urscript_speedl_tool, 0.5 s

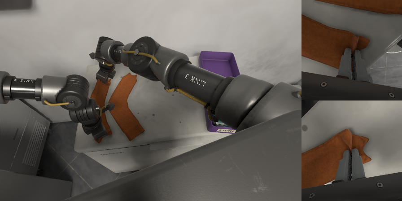R -253 625 532, -32 94 13, 35 -1 94, 4. L -214 627 232, 0 100 0, 54 0 -84, 5. Base. Camera 1492, 0 84 54, 100 0 0

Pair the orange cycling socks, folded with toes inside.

speedl(in_tool([0.000, -0.001, 0.000, 0.00, 0.00, 0.00]), a=5) # right
rq_move(246) # right
speedl(in_tool([0.000, 0.000, 0.000, -0.01, 0.00, 0.00]), a=5) # left
rq_move(251) # left
set_base([0.000, 0.000, 0.000])
